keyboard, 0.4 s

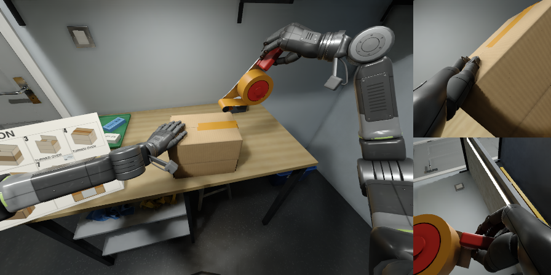R 189 130 524, -38 56 73, -81 -59 3, 12, tips 16 30 124, 23 60 126, 5 54 123, -11 50 119, -28 57 109. L -118 422 412, 14 89 43, -27 45 -85, 28, tips 50 -105 74, 27 -143 96, 4 -153 102, -18 -145 97, -40 -123 85. Base. Head -15 38. Camera 558, 1 66 75, 100 -1 0

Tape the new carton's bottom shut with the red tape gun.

R> w1 x12 L> a1 x15 thumb 1 -1 -1 index 1 -1 1 ring 0 -2 -1
